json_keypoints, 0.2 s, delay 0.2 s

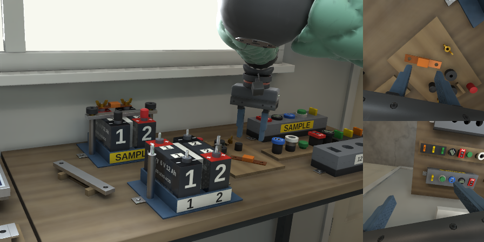R 661 -303 343, 0 0 -100, 0 100 0, 110. L 721 150 81, -1 1 -100, 95 30 0, 44. Base. Camera 250 1044 400, 59 -76 -29, -78 -63 6
{"right": {"points": [661.4, -302.6, 462.6, 661.1, -367.6, 342.5, 661.1, -237.6, 342.6]}, "left": {"points": [721.8, 148.6, 200.8, 751.5, 159.7, 80.6, 690.0, 140.5, 81.0]}, "base": [0.0, 0.0, 0.000]}

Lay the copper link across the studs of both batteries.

{"right": {"points": [660.8, -302.0, 463.3, 660.5, -367.1, 343.3, 660.5, -237.1, 343.2]}, "left": {"points": [720.7, 149.1, 190.6, 751.2, 159.1, 70.6, 689.8, 139.9, 70.7]}, "base": [0.1, -0.1, 0.000]}
